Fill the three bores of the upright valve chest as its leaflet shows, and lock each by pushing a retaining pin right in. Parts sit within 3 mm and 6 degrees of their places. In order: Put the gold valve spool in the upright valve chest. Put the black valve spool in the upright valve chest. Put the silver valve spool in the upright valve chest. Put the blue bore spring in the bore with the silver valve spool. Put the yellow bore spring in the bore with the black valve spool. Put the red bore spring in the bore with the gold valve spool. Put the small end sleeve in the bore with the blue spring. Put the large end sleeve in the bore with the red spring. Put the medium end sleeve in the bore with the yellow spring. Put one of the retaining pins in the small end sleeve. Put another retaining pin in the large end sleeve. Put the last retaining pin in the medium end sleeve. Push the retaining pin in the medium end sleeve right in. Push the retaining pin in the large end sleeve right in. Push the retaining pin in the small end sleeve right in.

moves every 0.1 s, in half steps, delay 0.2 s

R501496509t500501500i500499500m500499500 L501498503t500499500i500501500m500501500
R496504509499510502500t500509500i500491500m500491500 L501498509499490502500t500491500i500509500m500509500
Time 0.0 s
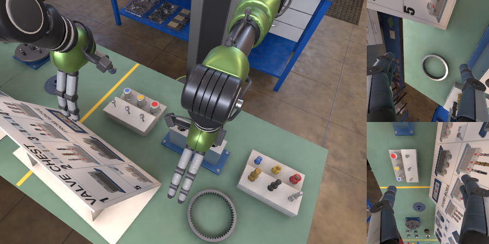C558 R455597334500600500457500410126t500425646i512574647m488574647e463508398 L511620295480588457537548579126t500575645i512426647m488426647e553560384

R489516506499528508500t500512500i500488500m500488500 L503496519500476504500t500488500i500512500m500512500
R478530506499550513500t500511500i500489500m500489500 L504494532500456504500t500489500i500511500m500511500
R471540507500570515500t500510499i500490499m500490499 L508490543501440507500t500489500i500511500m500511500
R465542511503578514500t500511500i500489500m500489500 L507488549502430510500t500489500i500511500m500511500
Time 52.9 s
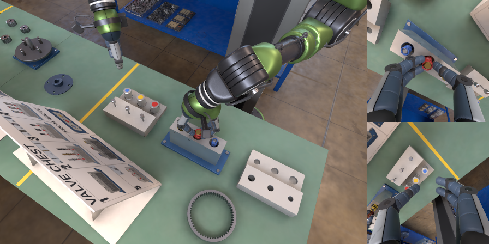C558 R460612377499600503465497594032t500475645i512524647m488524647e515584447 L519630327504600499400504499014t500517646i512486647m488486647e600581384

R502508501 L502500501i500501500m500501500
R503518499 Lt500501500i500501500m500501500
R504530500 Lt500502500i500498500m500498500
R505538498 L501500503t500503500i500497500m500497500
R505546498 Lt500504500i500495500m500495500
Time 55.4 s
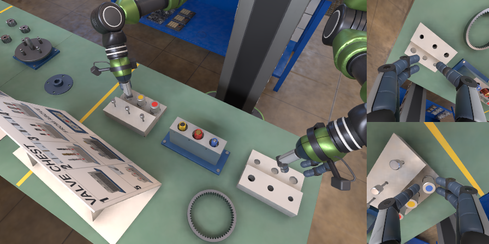C558 R461646375499600503465497594032t500475645i512524647m488524647e518584449 L574620298503600499400503499033t500525646i512476647m488476647e614582380

R502500501
Rt500504500i500495500m500495500
hold
Rt500504500i500495500m500495500
Rt500504500i500495500m500495500
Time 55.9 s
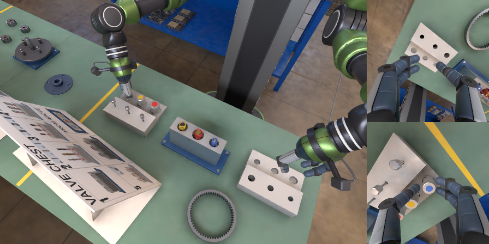C558 R461646375499600503465496594026t500478645i512521647m488521647e518584449 L574620298503600499400503499033t500525646i512476647m488476647e614582380

Rt500504500i500495500m500495500
Rt500504500i500495500m500495500
Rt500501500i500499500m500499500
Rt500503499i500497499m500497499 L502498501
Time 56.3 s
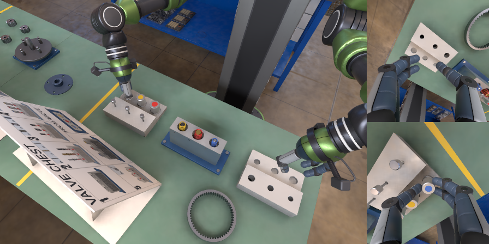C558 R461646375499600503465496594019t500481646i512517647m488516647e518584449 L574620298503600499400503499033t500525646i512476647m488476647e614582380

Rt500505498i500496498m500496498
hold
R502486501t500506498i500495498m500495498
R503462499
R513436490 L501498503
R529414478
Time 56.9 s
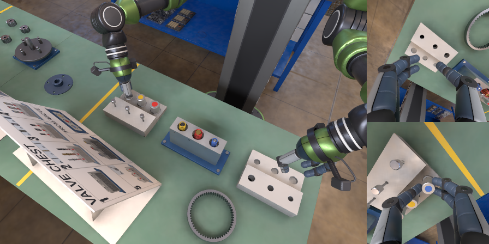C558 R461644375499600503465496594018t500482645i512516647m488516646e518584449 L574620298503600499400503499033t500525646i512476647m488476647e614582380

R555410458
R581420439
R600438423
R612450415
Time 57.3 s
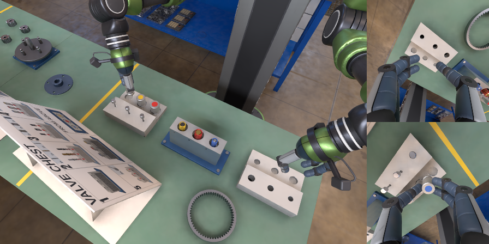C558 R468631369498600503465496594018t500482645i512516647m488516646e519584449 L574620298503600499400503499033t500525646i512476647m488476647e614582380

R616456412499500497500
R618458411
R617460411
R617460411
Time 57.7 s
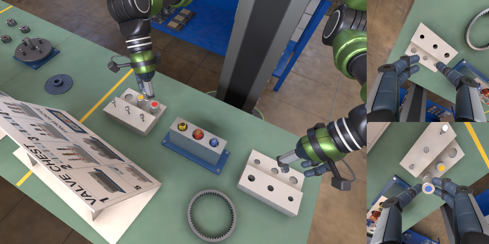C558 R483625357498600504465496594018t500482645i512516647m488516646e520584447 L574620298503600499400503499033t500525646i512476647m488476647e614582380

R617460411
R617460411
R617460411
R618458411
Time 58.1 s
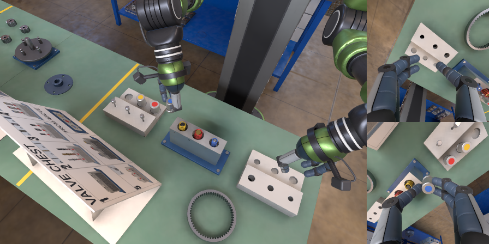C558 R504618341499600503465496594018t500482645i512516647m488516646e520583437 L574620298503600499400503499033t500525646i512476647m488476647e614582380

R615470414
R610486416
R590512432
R562534457
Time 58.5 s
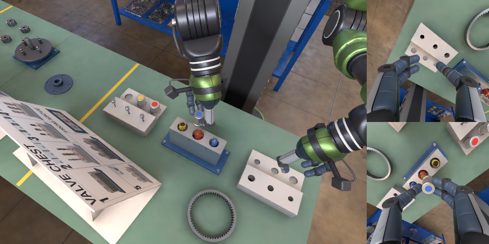C558 R522613327499600503465496594018t500482645i512516647m488516646e523580425 L575620298503600499400503499033t500525646i512476647m488476647e614582380

R533540479
R513528495
hold
hold
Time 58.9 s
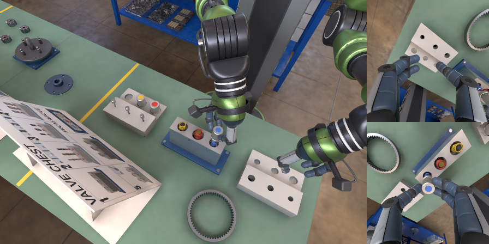C558 R530618321499600503465497594018t500482645i512516647m488516646e525578421 L575620298503600499400503499033t500525646i512476647m488476647e614582380

hold
R499500502
R499502502498500499500
R498514504494500498500
R498528506492500499500
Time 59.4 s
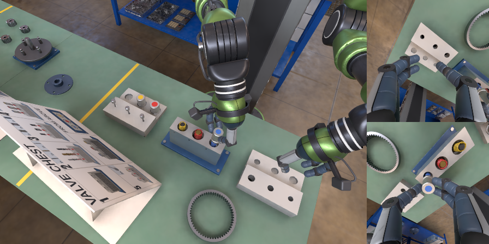C558 R530619321499600503465497594018t500482645i512516647m488516646e525578421 L575620298503600499400503499033t500525646i512476647m488476647e614582380

R499540508492500499500
R499546506
R500544504
R499538502
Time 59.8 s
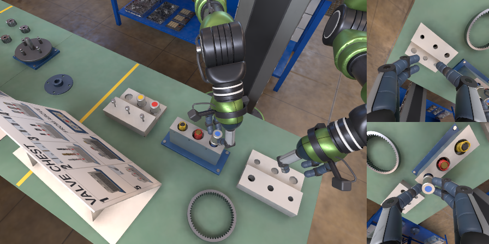C558 R530623321500600500465500594017t500482645i512516646m488516646e525579424 L575620298503600499400503499033t500525646i512476647m488476647e614582380

R499524502
R499512502
hold
hold
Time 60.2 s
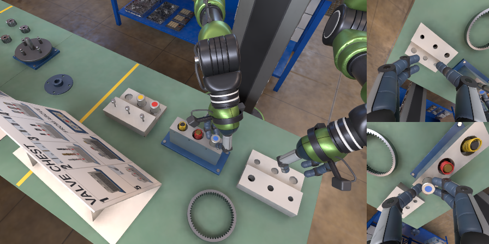C558 R530629321500600499465501594017t500482645i512516646m488516646e525580425 L575620298503600499400503499033t500525646i512476647m488476647e614582380

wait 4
R499498502
hold
hold
R499500502t500503499i500498499m500498499
Rt500501500i500499500m500499500
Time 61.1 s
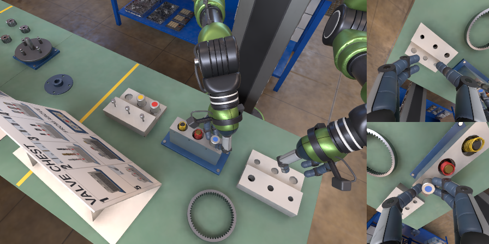C558 R530630321500600499465501594017t500482645i512516646m488516646e525580425 L575620298503600499400503499033t500525646i512476647m488476647e614582380

Rt500498500i500501500m500501500
R499500502t500497500i500503500m500503500
Rt500496500i500504500m500504500
Rt500492500i500509500m500509500
Rm500509500
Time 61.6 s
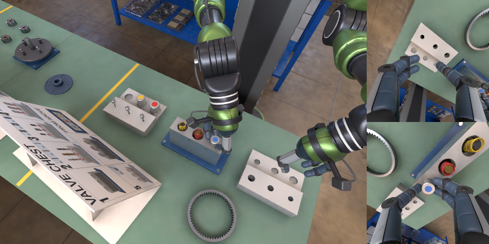C558 R530630321500600499465501594022t500479645i512519647m488518646e525580425 L575620298503600499400503499033t500525646i512476647m488476647e614582380

R498494504
R498472506
R492448509
R471432527500502500500
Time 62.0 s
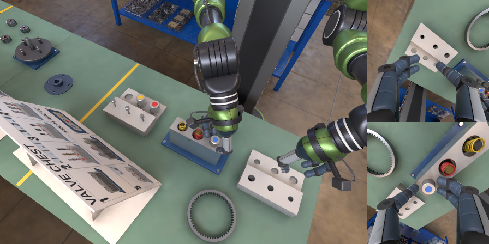C558 R530629321500600499465501594037t500472645i512526647m488527646e525580425 L575620298503600499400503499033t500525646i512476647m488476647e614582380

R448436550502502501500
R424464570502504501500
R410494583504504502500
R403516589504506502500
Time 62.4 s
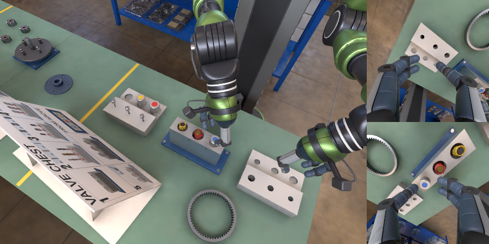C558 R526621324500600499466501594038t500472645i512527647m488527646e524580427 L575620298503600499400503499033t500525646i512476647m488476647e614582380

R402528593504506502500
R402532593504506502500
R402534593504506502500
R402534593504506502500
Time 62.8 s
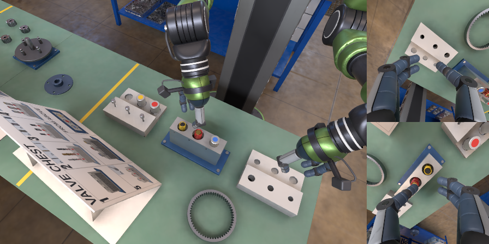C558 R510622339500600500469500595038t500472645i512527647m488527646e521583440 L574620298503600499400503499033t500525646i512476647m488476647e614582380

R402540591
R411554581504504502500
R424572570502504501500
R448580550502504501500
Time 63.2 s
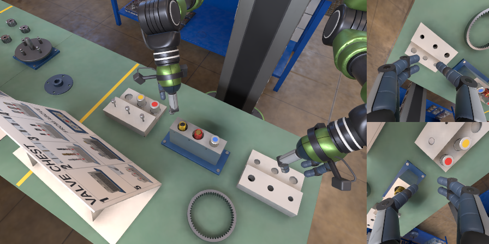C558 R494628353499600502472498596038t500472645i512527647m488527646e522585449 L575620298503600499400503499033t500525646i512476647m488476647e614582380

R469580532
R485566515
R495552507
R498532504
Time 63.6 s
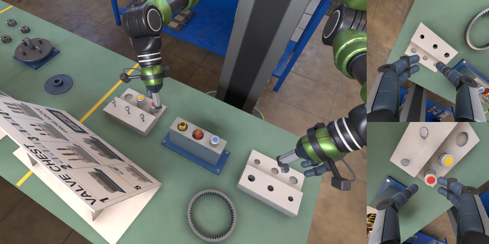C558 R486639360500600503473497596038t500472645i512527647m488527646e523585452 L574620298503600499400503499033t500525646i512476647m488476647e614582380

hold
hold
R501500503500500500500
hold
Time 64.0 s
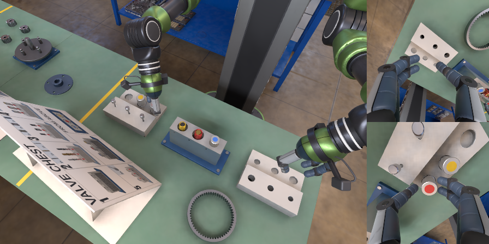C558 R485646361499600503473497596038t500472645i512527647m488527646e523585452 L574620298503600499400503499033t500525646i512476647m488476647e614582380

hold
Rt500505500i500495500m500495500
hold
R501498503i500495500
Rt500505500i500495500m500495500
Rt500505500i500495500m500495500
